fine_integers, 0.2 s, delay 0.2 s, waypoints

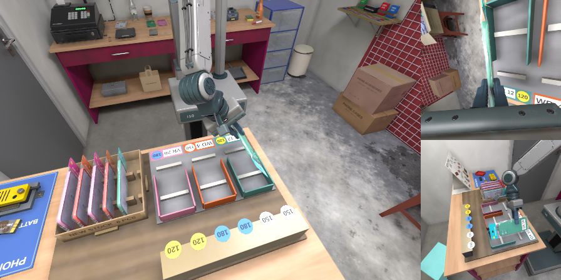R 483 40 146, -1 56 -83, 2 -83 -56, 10. Base. Camera 899 -163 595, -67 18 -73, 26 96 -1
48300,3999,14624,-25442,-337,62,972,0,0,0

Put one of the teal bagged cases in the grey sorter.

48188,5216,11519,-25513,-271,49,710,-18,0,10
